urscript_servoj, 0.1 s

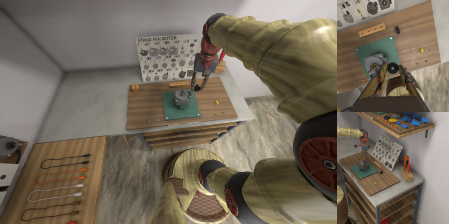R joints -7 -11 17 102 0 72 13, 457 49 205, 0 -1 -100, -11 -99 1, 35. Torso joints 24. Camera 39 194 677, 47 2 -88, 3 -100 0
servoj([-0.1158, -0.1916, 0.2959, 1.7839, -0.0070, 1.2534, 0.2276])
rq_move(187)
set_torso([0.024])

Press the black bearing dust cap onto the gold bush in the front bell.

servoj([-0.1697, -0.1708, 0.2772, 1.7427, 0.0030, 1.2936, 0.2785])
rq_move(205)
